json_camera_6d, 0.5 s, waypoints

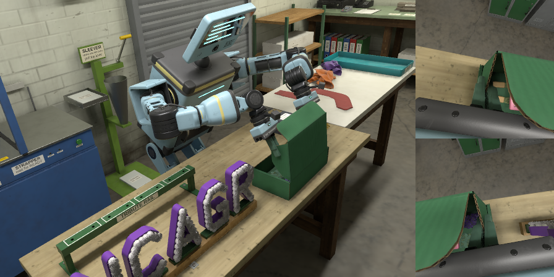R 250 51 1230, 47 88 10, -63 41 -66, 2. L 448 -66 1422, 43 90 6, -71 38 -60, 2. Base. Camera 829, -7 -88 -47
{"right": {"position": [0.250, 0.051, 1.230], "rotation": [0.622, -0.251, -0.742, -0.626, 0.410, -0.663], "gripper": 0.002}, "left": {"position": [0.448, -0.066, 1.422], "rotation": [0.563, -0.214, -0.798, -0.706, 0.378, -0.599], "gripper": 0.002}, "base": [0.000, 0.000, 0.000]}

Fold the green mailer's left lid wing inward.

{"right": {"position": [0.236, 0.057, 1.262], "rotation": [0.351, -0.420, -0.837, -0.746, 0.414, -0.521], "gripper": 0.000}, "left": {"position": [0.425, -0.047, 1.443], "rotation": [0.533, -0.516, -0.670, -0.569, 0.367, -0.736], "gripper": 0.000}, "base": [0.000, 0.000, 0.000]}
